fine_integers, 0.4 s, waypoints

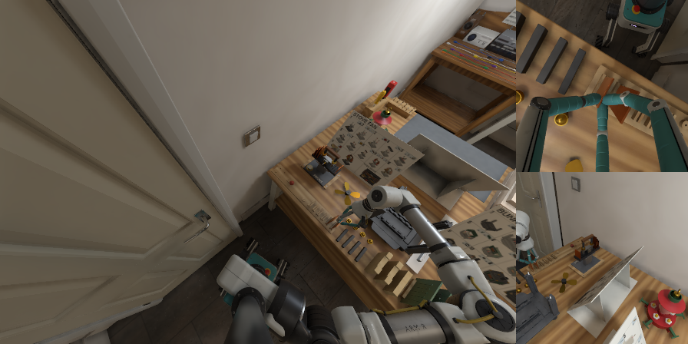R 495 -226 87, -21 10 -97, 32 95 3, 0, tips 0 -7 199, 4 3 199, -4 3 199. Base. Camera 106 26 996, 39 26 -88, 54 -84 -1
49506,-22571,8650,-4612,-28784,-960,0,0,-741,19921,401,340,19906,-427,344,19880,0,0,0

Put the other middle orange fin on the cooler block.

49467,-22636,9419,-4612,-28784,-964,1644,0,843,19277,-1464,-805,18923,1478,-871,18947,3,-2,0
